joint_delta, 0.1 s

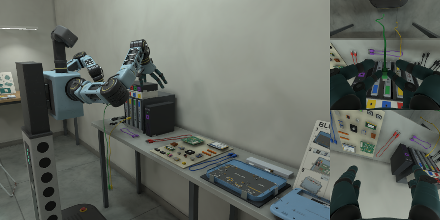R joints 134 88 -94 119 104 -93 -75, 418 -337 1136, 50 18 -85, -34 94 0, 112, tips 19 -66 131, 19 66 131, -19 66 131, -19 -66 131. L joints 119 27 -96 134 94 -77 16, 325 16 979, 31 -9 -95, 5 100 -8, 37, tips 19 26 111, 19 -26 111, -19 -12 130, -19 12 130. Torso joints 633. Base. Camera -383 -1441 1324, 60 76 -24, 78 -62 -1

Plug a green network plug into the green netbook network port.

Rt500500500i500500500m500500500r500500500 L431460394443403541496499t500500500i500500500m500520491r500480490 B500500500
